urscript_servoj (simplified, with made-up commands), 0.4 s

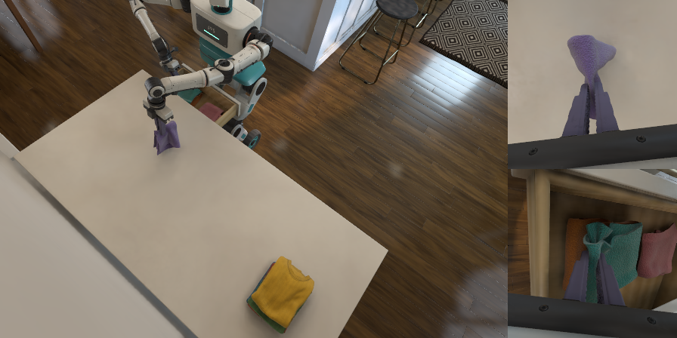R joints 78 67 -115 134 -108 40 -112, 280 -133 725, 1 50 -86, 3 86 50, 13. L joints 101 6 -91 30 -87 94 -157, 660 154 957, 10 0 -99, 1 100 0, 9. Torso joints 282. Base. Camera 1099 901 2128, -42 -23 -88, -62 78 9
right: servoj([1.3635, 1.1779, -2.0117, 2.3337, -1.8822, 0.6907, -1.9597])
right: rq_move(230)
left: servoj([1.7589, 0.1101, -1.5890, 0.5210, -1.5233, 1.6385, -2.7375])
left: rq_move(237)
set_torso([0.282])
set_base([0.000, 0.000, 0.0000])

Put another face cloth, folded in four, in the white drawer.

right: servoj([1.3650, 1.1910, -2.0150, 2.3390, -1.8896, 0.6962, -1.9743])
right: rq_move(198)
left: servoj([1.7589, 0.1103, -1.5885, 0.5204, -1.5228, 1.6387, -2.7383])
left: rq_move(244)
